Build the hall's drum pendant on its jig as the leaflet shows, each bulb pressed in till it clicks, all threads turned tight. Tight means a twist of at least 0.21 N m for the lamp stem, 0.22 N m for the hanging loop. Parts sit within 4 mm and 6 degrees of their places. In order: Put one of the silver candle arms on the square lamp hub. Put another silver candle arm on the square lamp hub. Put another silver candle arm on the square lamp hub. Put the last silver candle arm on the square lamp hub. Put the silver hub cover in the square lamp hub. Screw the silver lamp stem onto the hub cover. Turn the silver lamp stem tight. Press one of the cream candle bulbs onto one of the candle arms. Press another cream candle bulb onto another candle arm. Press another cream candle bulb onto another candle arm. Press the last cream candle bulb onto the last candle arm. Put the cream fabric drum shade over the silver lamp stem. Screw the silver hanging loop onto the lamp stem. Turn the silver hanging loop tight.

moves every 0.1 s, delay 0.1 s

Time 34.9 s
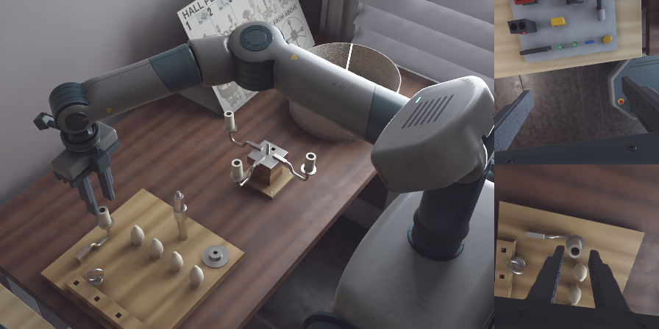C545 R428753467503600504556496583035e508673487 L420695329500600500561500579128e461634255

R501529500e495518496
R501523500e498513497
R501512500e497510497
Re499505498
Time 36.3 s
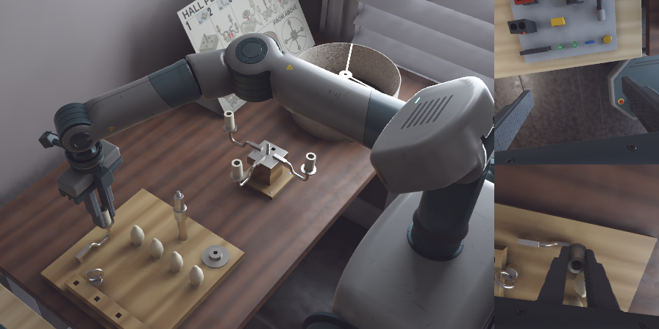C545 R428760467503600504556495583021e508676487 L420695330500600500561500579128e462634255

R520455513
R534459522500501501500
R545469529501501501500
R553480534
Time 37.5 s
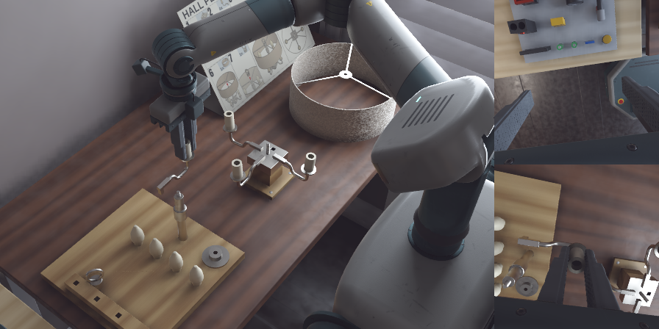C545 R475739498500600508559494581021e555659521 L420694330500600500561500579128e461634255

R556489536e558495519
R556489536502501500500
R556489536501501500500
R556489536501501500500
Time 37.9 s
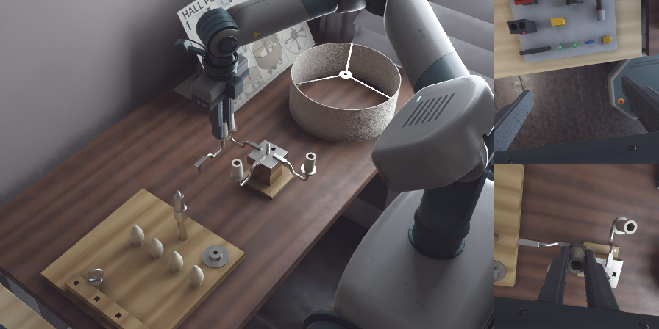C545 R494735510499600510560493580021e576658527 L420694330500600500561500579128e461634255

R555489536501501500500
R555489536502501500500e560504505
R555489535502502500500e560505502
R555491535e559509500
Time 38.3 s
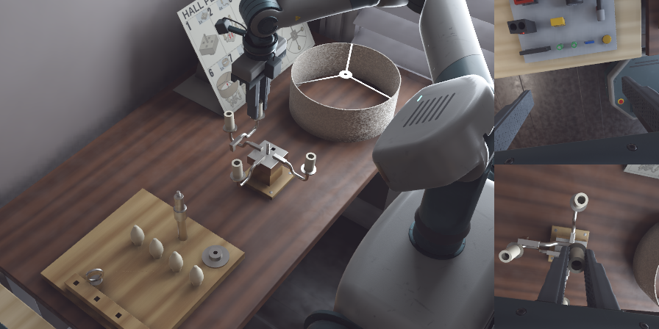C545 R513732522499599512561492579021e598659529 L420694330500600500561500579128e461634255

R553496534501501500500e556513498
R545511529501501500500e547515497
R536526523
R522532513501501500500
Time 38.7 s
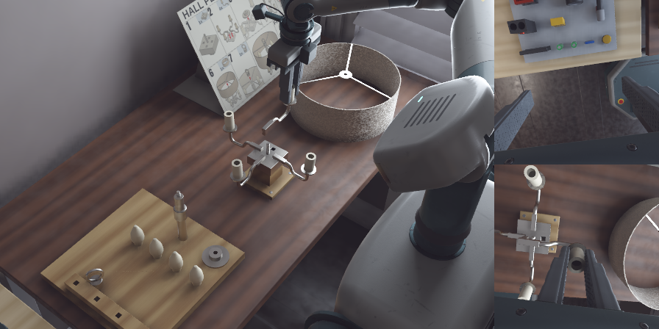C545 R530734533498599512562491578021e616665528 L420694330500600500561500579128e461634255

R511529506
R503518501
R502509500
hold
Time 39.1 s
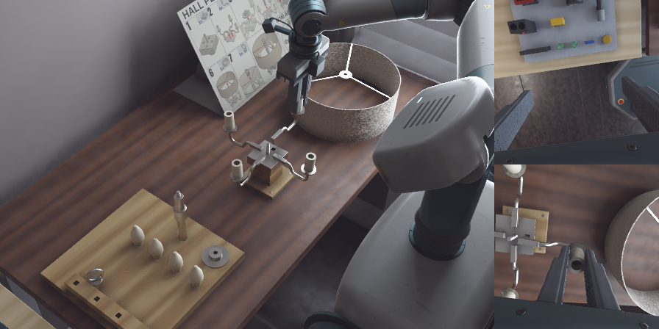C545 R532742534499599513562491578021e618668528 L420694330500600500561500579128e461634255

hold
hold
R500499499
hold
hold
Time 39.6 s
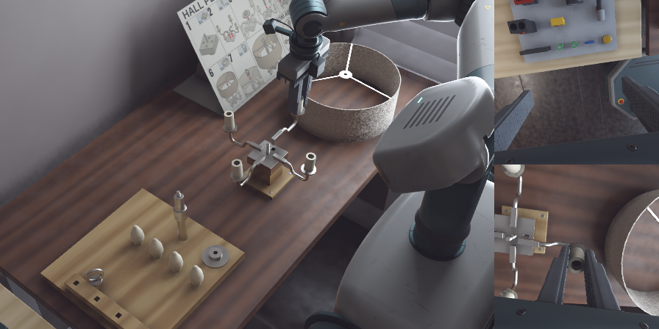C545 R532742534498599513562491578021e618668528 L420694330500600500561500579128e461634255

R500499498
R499499498
hold
hold
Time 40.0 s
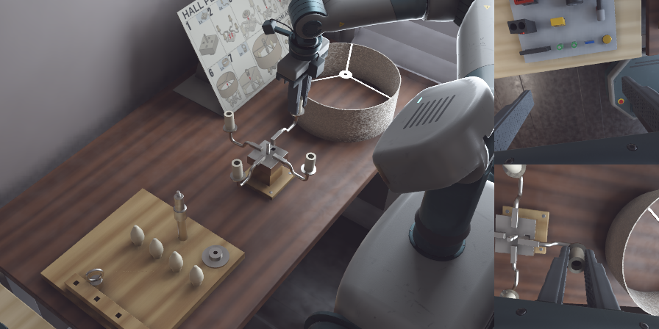C545 R532742534498599513562491578021e618668528 L420694330500600500561500579128e461634255

hold
R502505500
R503510500
R503511499
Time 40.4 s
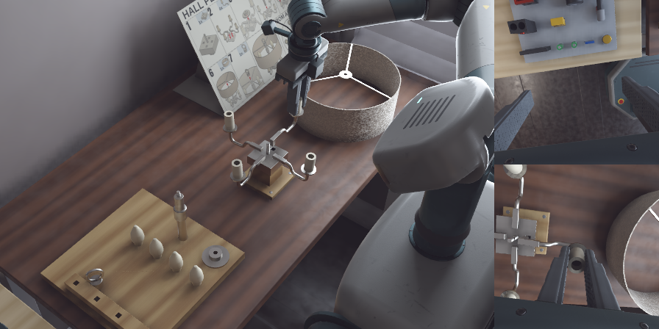C545 R532744534498599513562491578021e618669528 L420694330500600500561500579128e461634255

R502507498
R501503497
R501502497
R501503499497500500500
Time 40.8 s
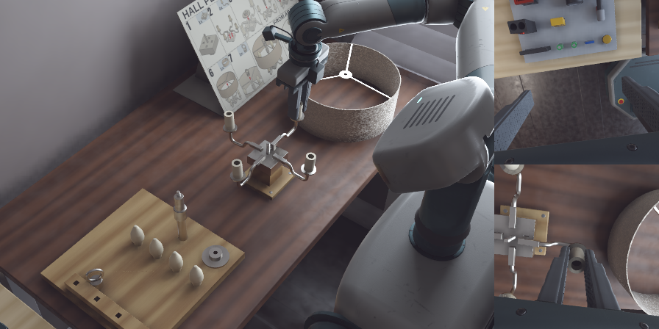C545 R532746534498599513562491578021e618670528 L420694330500600500561500579128e461634255

R500505501493500500500
R500507503491499499500
R500508504491499499500
R500510503493499499500
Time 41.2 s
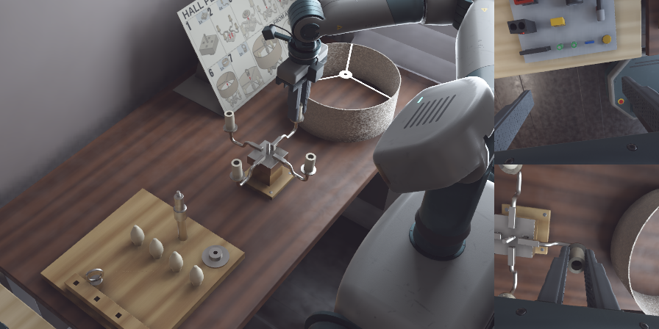C545 R532749535499600505562497579021e617671529 L420694330500600500561500579128e461634255

R500510502495500499500
R501508501
hold
hold
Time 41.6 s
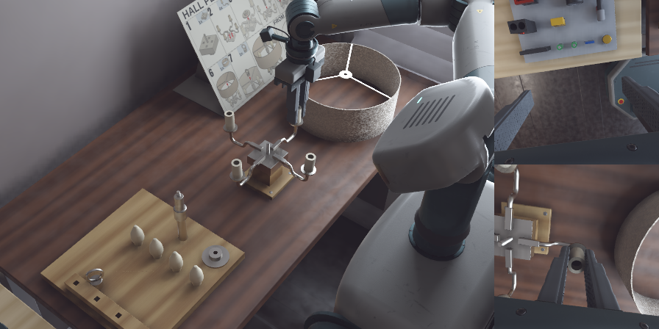C545 R532752535500600500562500579021e616672529 L420694330500600500561500579128e461634255

hold
R501500500500500500517
hold
hold
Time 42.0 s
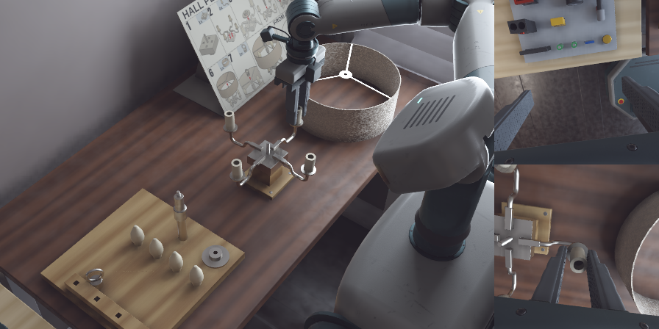C545 R532752535499600500562501579038e616672529 L420694330500600500561500579128e461634255

hold
R501493499
R500484499
R499470497e499487499
R497456493
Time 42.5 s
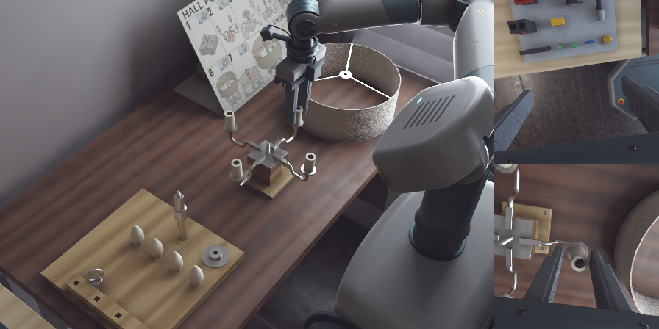C545 R532749535499600500562501579038e617671529 L420694330500600500561500579128e461634255

R492454482
R484464467
R476481454
R472496446e464486502
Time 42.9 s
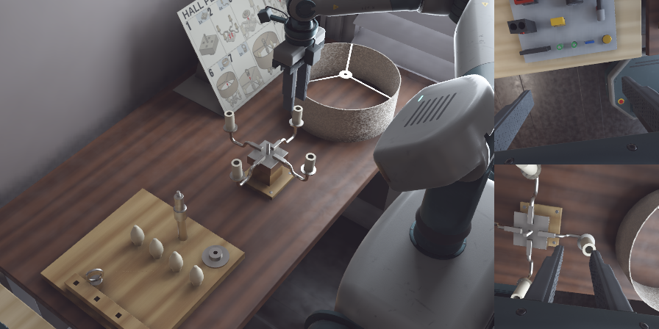C545 R528735528499600500562500579038e612665529 L420694330500600500561500579128e461634255

R470504443
R471508443
R471508443
R471509443
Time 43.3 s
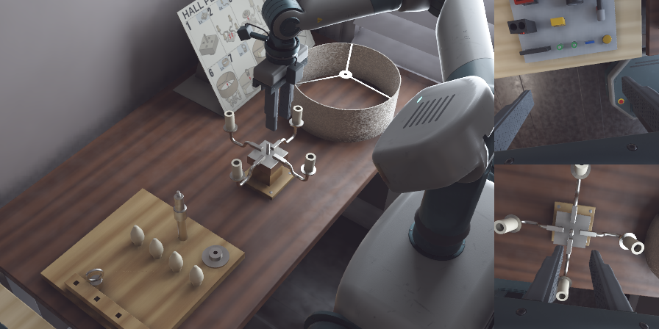C545 R517737509500600500562500579038e598661529 L420694330500600500561500579128e461634255

R471509443e446490495
R471509443e443490492
R471509443
R471509442
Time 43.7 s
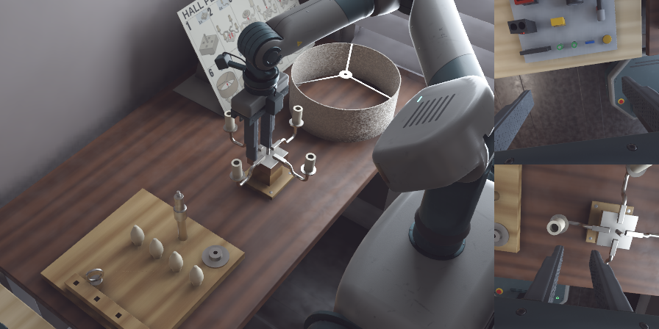C545 R506740490500600500562500579038e578658528 L420694330500600500561500579128e461634255

R471509443
R471509443
R472511444e439500477
R473514445
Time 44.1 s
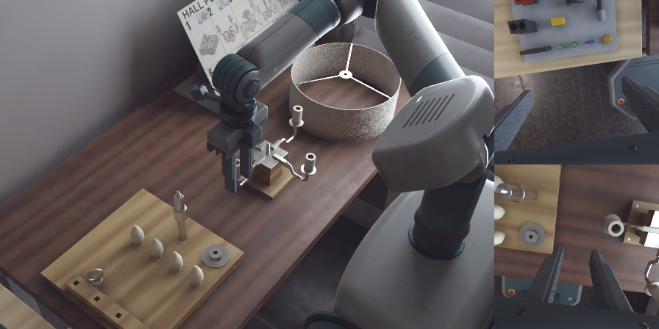C545 R496743470500600500562500579038e557657522 L420695330500600500561500579128e461634255

R476522452
R481533463
R489538476
R495535488
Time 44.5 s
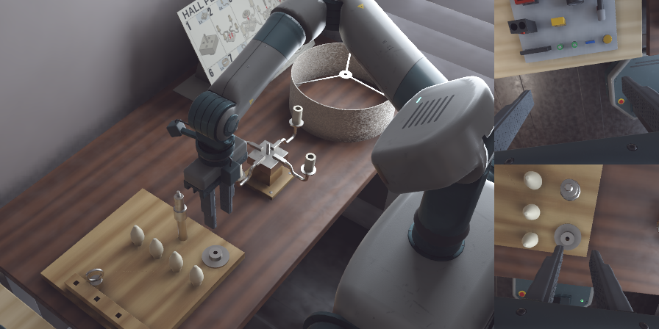C545 R487752454500600500562500579038e541663515 L420695329500600500561500579128e461634255

R499525495
R501513499500500500500
hold
hold
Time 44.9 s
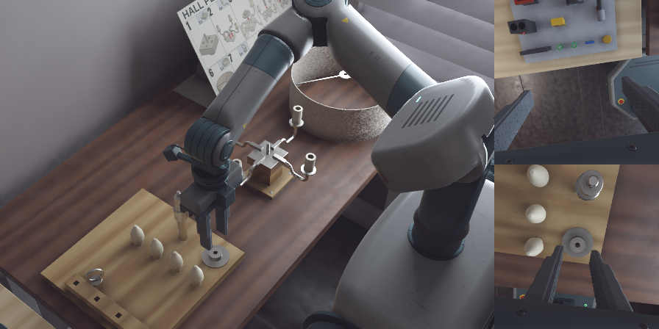C545 R486760452500600500562500579038e538667514 L420694330500600500561500579128e461634255

hold
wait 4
R502499501
hold
hold
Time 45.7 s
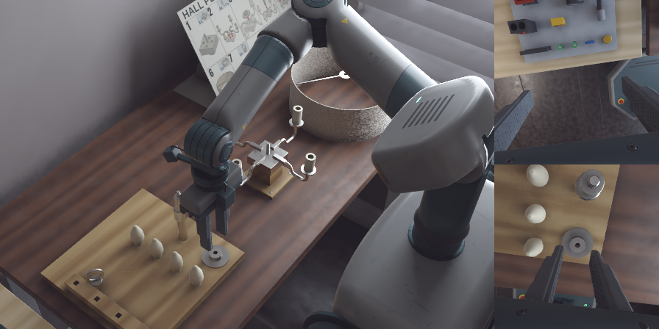C545 R486760452500600500562500579038e538667514 L420695329500600500561500579128e461634255

hold
hold
R501508501e498502499
R501518501
R501528501
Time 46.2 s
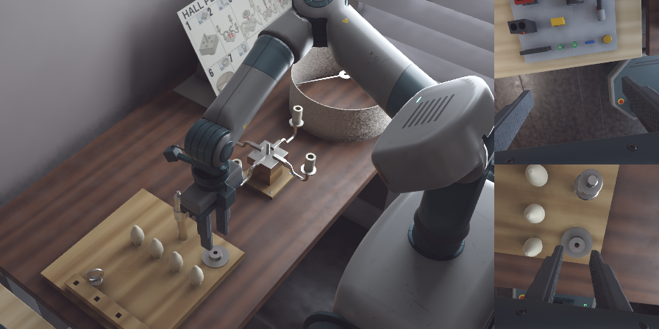C545 R486762453500600500562500579038e538668514 L420695329500600500561500579128e461634255

R501531501
R501528500
R502522500
R502513500
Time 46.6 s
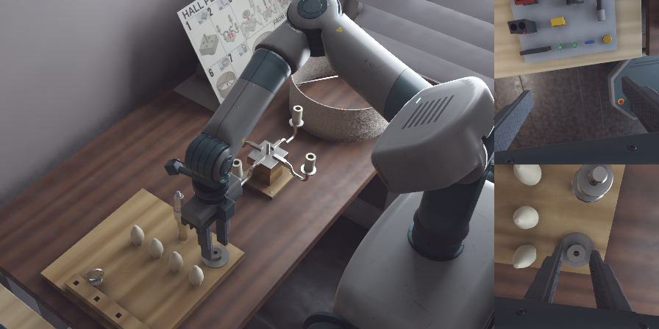C545 R486772453501600500562500579038e536675514 L420694330500600500561500579128e461634255

hold
hold
R501499500500500501462
hold
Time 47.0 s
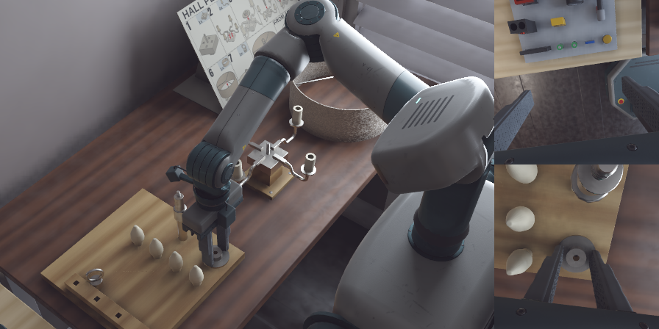C545 R486774453500600500562500579038e536676514 L420694329500600500561500579128e461634255

hold
hold
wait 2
R501489500
R501477500
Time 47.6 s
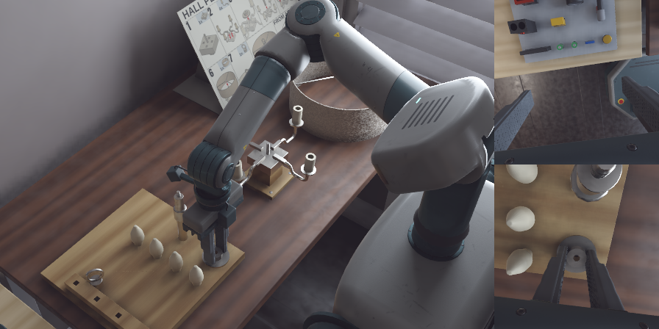C545 R486774453500600500562500579027e537675514 L420695330500600500561500579128e461634255

R502460501
R503447503e510464501
R507442512
R512443523
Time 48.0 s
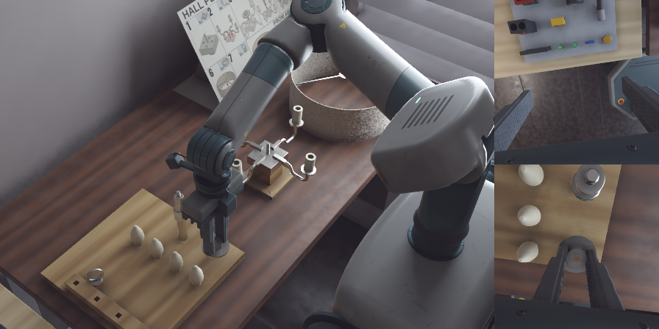C545 R486761453499600500562500579027e541665515 L420694330500600500561500579128e461634255

R518453537
R523462547
R526470553e556488521
R526474555e555491518
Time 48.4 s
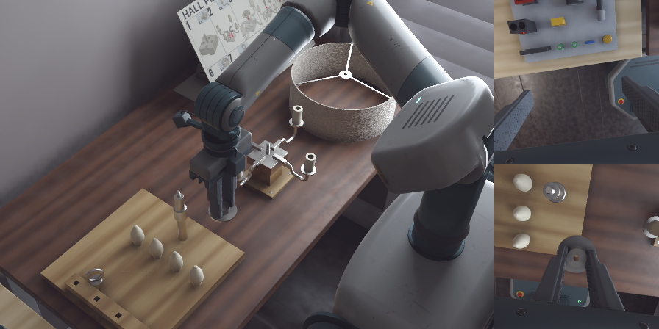C545 R492745466499600500562501579027e558658522 L420694330500600500561500579128e461634255

R526475556e556493516
R527475556e554496513
R527475556
R527476556
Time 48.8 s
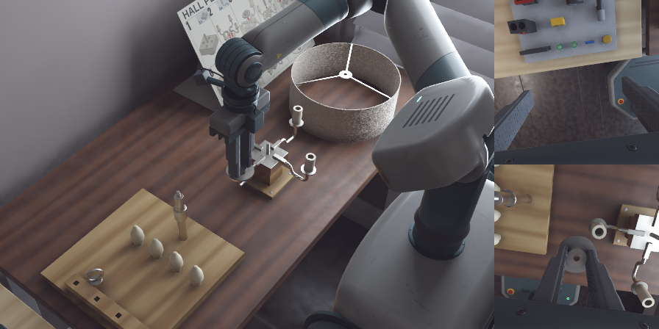C545 R502736485499600500562501579027e578656527 L420695329500600500561500579128e461634255

R527476556
R526479555
R524494551
R521512544e528512503
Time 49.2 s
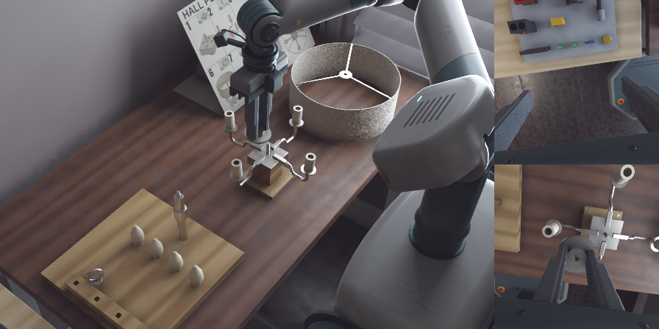C545 R511729505499600499562501579027e594658529 L420694330500600500561500579128e461634255

R515533529e515516503
R508543515
R503542504
R501533500
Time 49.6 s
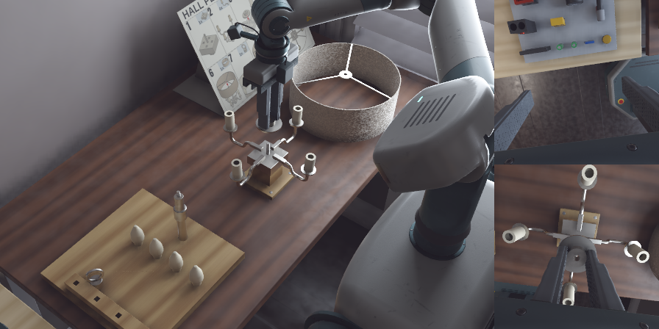C545 R515740514500600500562500579027e598664530 L420694330500600500561500579128e461634255

R501520499
hold
hold
hold
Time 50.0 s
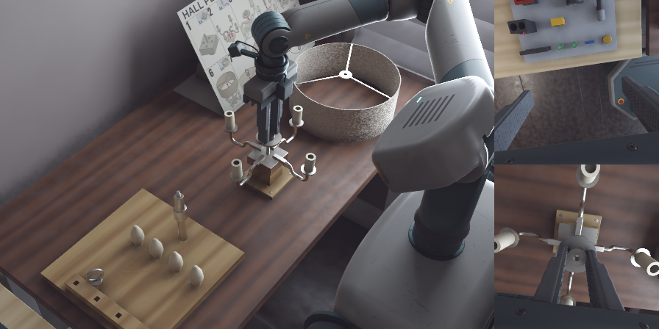C545 R515747514500600500562500579027e598666530 L420694330500600500561500579128e461634255

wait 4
R500499499
hold
hold
R501499500
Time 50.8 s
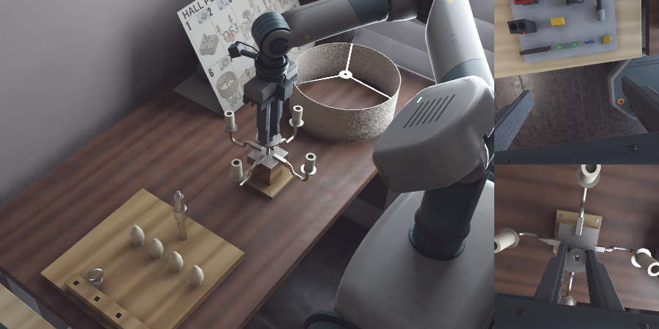C545 R515747514500600500562500579027e598666530 L420694330500600500561500579128e461634255

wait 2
R501505500
R501510499
R501510499500498500500
R501505499500496500500
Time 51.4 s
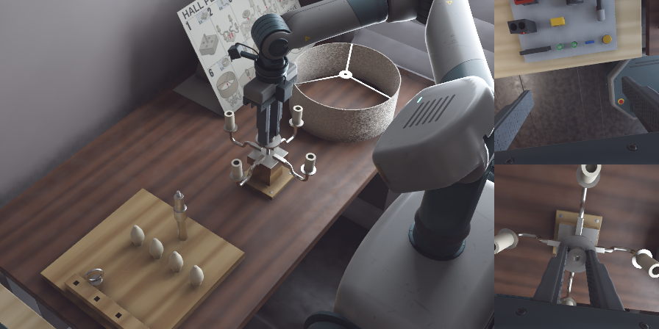C545 R515749514500600500562500579027e597667531 L420694330500600500561500579128e461634255

R501502500500494500500
R501500500500493500500
R501500500500493500500
R501500499500493500500
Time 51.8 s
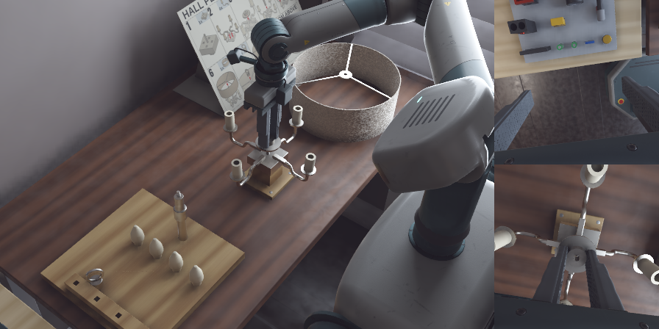C545 R515750514500600500556500583027e597668531 L420694330500600500561500579128e461634255

R501501499500493500500
R501501499500493500500
R501500500500494501500
R501501500500494501500
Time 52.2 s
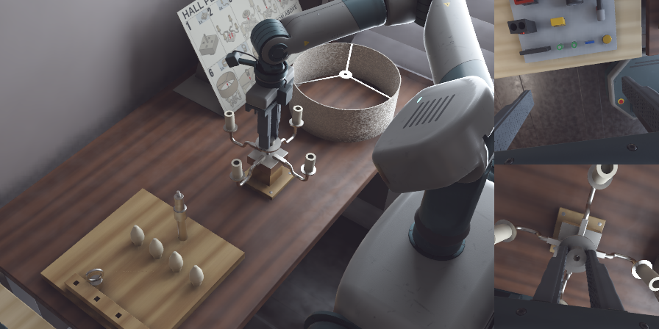C545 R515751514500600500549500587027e597668531 L420694330500600500561500579128e461634255

R501504500
R501509500500497500500
R501513500e494502500
R501515500
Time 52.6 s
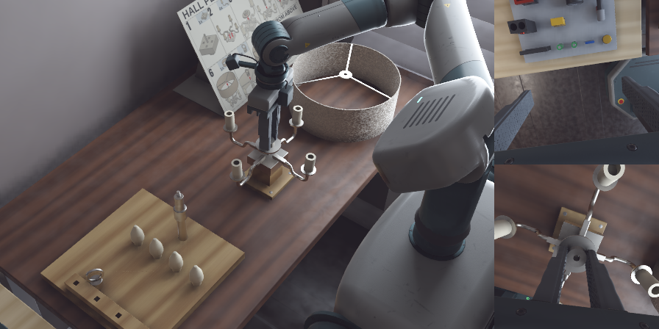C545 R515753514500600500545500589027e597669531 L420694330500600500561500579128e461634255

R501510499
hold
hold
hold
